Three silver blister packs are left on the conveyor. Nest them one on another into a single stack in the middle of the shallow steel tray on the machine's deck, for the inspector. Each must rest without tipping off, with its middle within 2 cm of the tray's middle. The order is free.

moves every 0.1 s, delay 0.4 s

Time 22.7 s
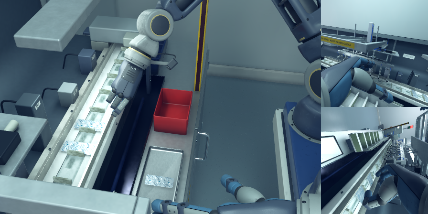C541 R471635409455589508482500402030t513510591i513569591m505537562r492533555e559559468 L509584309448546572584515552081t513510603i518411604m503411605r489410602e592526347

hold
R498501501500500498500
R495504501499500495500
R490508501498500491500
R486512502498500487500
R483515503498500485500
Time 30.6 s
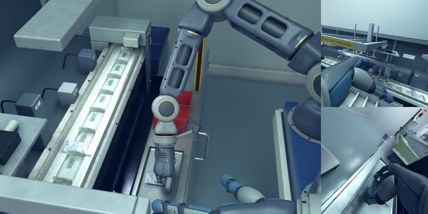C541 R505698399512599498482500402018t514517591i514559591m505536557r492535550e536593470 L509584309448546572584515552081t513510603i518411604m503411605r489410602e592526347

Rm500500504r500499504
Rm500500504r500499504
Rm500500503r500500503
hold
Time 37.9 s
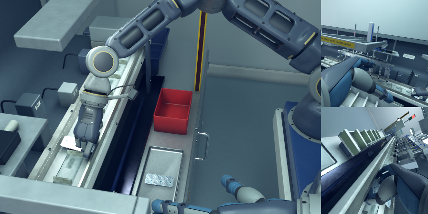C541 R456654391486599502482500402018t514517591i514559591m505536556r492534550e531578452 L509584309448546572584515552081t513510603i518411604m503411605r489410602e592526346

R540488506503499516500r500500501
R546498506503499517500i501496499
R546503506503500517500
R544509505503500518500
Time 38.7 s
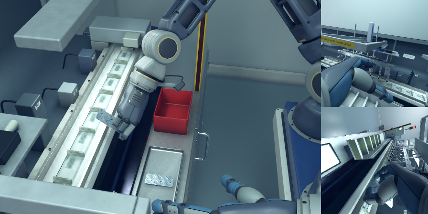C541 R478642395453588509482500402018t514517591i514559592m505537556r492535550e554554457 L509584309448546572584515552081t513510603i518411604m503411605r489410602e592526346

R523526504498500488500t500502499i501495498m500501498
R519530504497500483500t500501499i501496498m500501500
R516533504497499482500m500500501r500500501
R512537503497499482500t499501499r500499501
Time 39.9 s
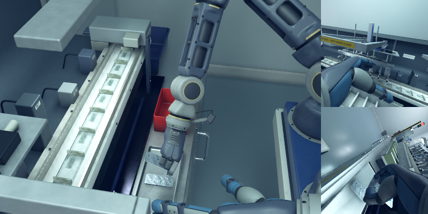C541 R505682399483598503482500402018t514517591i514559591m505537556r492535550e544571466 L509584309448546572584515552081t513510603i518411604m503411605r489410602e592526346

hold
hold
R501502500500500497500
R500506499499501494500
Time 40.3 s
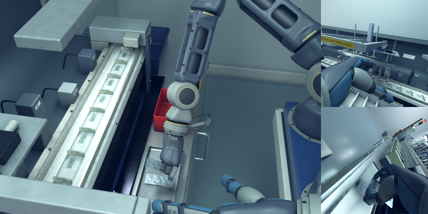C541 R506686399488599502482500402018t514517591i514559591m505537556r492535550e542577468 L509584309448546572584515552081t513510603i518411604m503411605r489410602e592526346

R499511499498501489500
R499514499497501486500
R499516499498501487500e489524501
R500516499499500491500e490519498
R500514499499500495500e493515499
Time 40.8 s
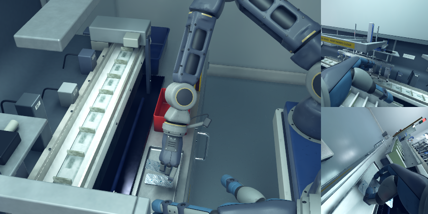C541 R506687399493600502482500402018t514517591i514559591m505537556r492535550e541579468 L509584309448546572584515552081t513510603i518411604m503411605r489410602e592526346

R500510500
R501504500
R501501500
hold
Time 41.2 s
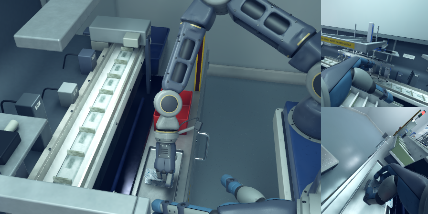C541 R506694399511599498481501402018t514517591i514559591m505537556r492535550e537589470 L509584309448546572584515552081t513510603i518411604m503411605r489410602e592526346

hold
Rt500501500i500498500
Rt500501500i500500501
Rt500498500i500502500
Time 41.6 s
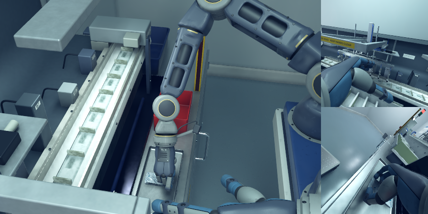C541 R506697399513599498481500402018t514517591i514559591m505537556r492535550e536592470 L509584309448546572584515552081t513510603i518411604m503411605r489410602e592526346

Rt500495500i500504500
Rt498493500i499508500m500500502r500500501
Rt499496500m500500504r500499503
Ri499504500m500500504r500499504
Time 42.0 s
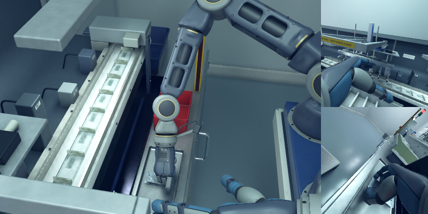C541 R506697399512599498481500402018t514517591i514559592m505537556r492535550e536592470 L509584309448546572584515552081t513510603i518411604m503411605r489410602e592526346

Rm500500504r500499504
hold
hold
R501491500t500499500i500502500m500500501
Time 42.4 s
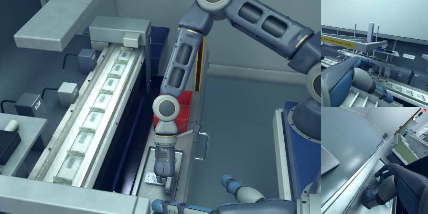C541 R506697399512599498481500402028t513511591i513566592m505537559r492534552e536592470 L509584309448546572584515552081t513510603i518411604m503411605r489410602e592526346

R500482500500500502500
R499474501501500507500
R499471503502500512500
R498469504503500516500
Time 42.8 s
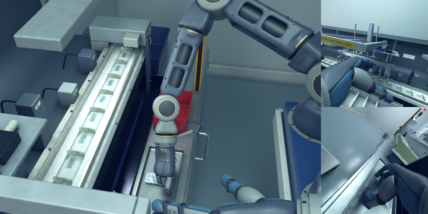C541 R506697399513599498481500402028t513511591i513567592m505537562r492533555e536592470 L509584309448546572584515552081t513510603i518411604m503411605r489410602e592526346

R498469504503500518500
R498469504503499518500
R498469504503499518500
R497469504503500518500
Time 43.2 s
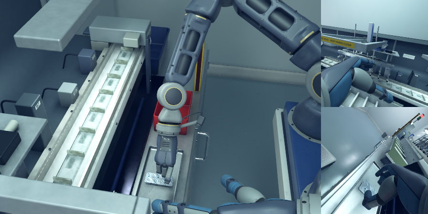C541 R504686400500600500481500402030t513510591i513569592m505537562r492533555e540582470 L509584309448546572584515552081t513510603i518411604m503411605r489410602e592526346

R497470503503500518500
R498472503503500517500
R499475504503500515500
R499483503502500510500
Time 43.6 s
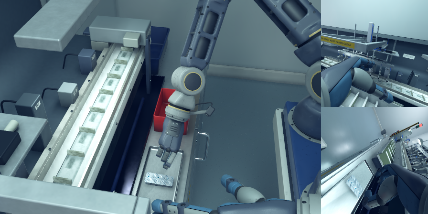C541 R502672402473596505482500402030t513510591i513569592m505537562r492533555e549567467 L509584309448546572584515552081t513510603i518411604m503411605r489410602e592526346

R499490501501499506500
R500495500
R501498500500500501500
R501499500
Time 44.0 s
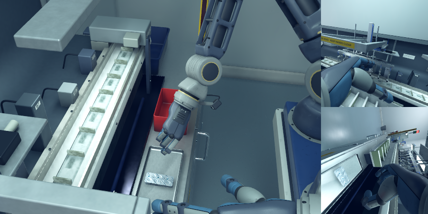C541 R500660403450586510482500402030t513510591i513569592m505537562r492533555e558554462 L509584309448546572584515552081t513510603i518411604m503411605r489410602e592526346

hold
hold
hold
hold
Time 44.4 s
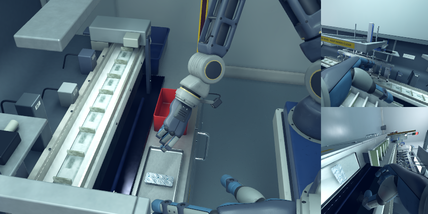C541 R500659404448585509482500402030t513510591i513569592m505537562r492533555e559554462 L509584309448546572584515552081t513510603i518411604m503411605r489410602e592526346

hold
hold
hold
hold
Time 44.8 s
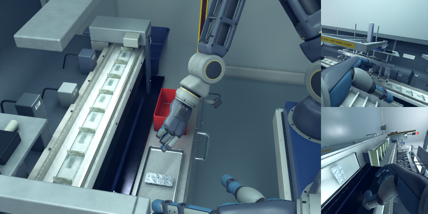C541 R500659404448585509482500402030t513510591i513569592m505537562r492533555e559553462 L509584309448546572584515552081t513510603i518411604m503411605r489410602e592526346

hold
hold
hold
hold
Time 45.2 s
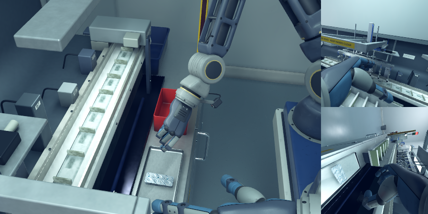C541 R500659404448585509482500402030t513510591i513569592m505537562r492533555e559553462 L509584309448546572584515552081t513510603i518411604m503411605r489410602e592526346

done
